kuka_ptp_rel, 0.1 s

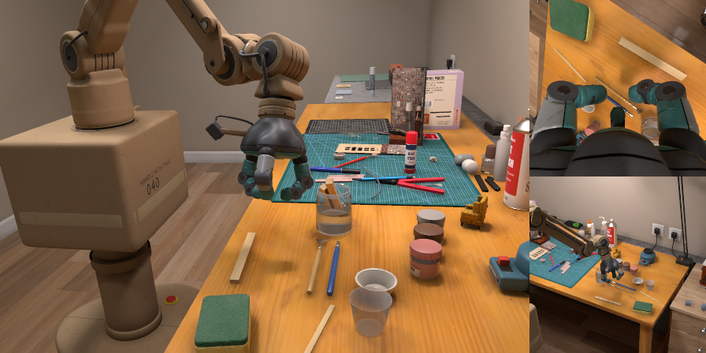R joints 30 50 136 -22 82 -117, 551 -392 125, -6 -39 -92, 2 92 -39, 33, tips 0 -27 110, 23 13 110, -24 14 109. Torso joints 87. Camera 688 -1022 388, -21 92 -34, 98 20 -6

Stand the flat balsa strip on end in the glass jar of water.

PTP_REL {A1 2.52, A2 1.40, A3 -0.34, A4 3.90, A5 1.37, A6 -3.74}
GRIP(32.8)
